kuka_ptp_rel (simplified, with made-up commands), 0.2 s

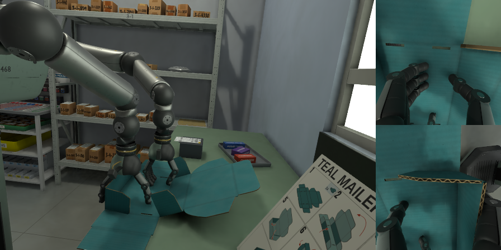R joints 93 15 -120 92 -61 2 -12, 510 -69 817, 1 0 -100, -100 2 -1, 122, tips 0 -72 144, 23 68 147, 0 68 146, -23 69 147. L joints 86 9 -110 66 -69 5 -33, 593 60 821, 0 -1 -100, 100 -3 0, 40, tips 0 30 145, 23 -28 146, 0 -28 147, -23 -27 147. Torso joints 745. Base. Camera 738 -709 1218, -8 97 -23, 99 9 7

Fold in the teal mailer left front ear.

R: PTP_REL {A1 0.03, A2 0.01, A3 0.02, A4 0.10, A5 -0.04, A6 -0.05, A7 0.08}
R: GRIP(107.7)
R: SET_thumb({thumb_x 0.0, thumb_y 1.8, thumb_z 0.0})
R: SET_ring({ring_x 0.0, ring_y -1.4, ring_z 0.2})
L: PTP_REL {A1 0.81, A2 0.98, A3 0.68, A4 2.33, A5 -0.80, A6 -0.37, A7 1.08}
L: GRIP(45.6)
L: SET_thumb({thumb_x 0.0, thumb_y 2.2, thumb_z 0.2})
L: SET_index({index_x 0.0, index_y -1.6, index_z -0.6})
L: SET_middle({middle_x 0.0, middle_y -1.9, middle_z -0.1})
L: SET_ring({ring_x 0.0, ring_y -3.9, ring_z 0.0})
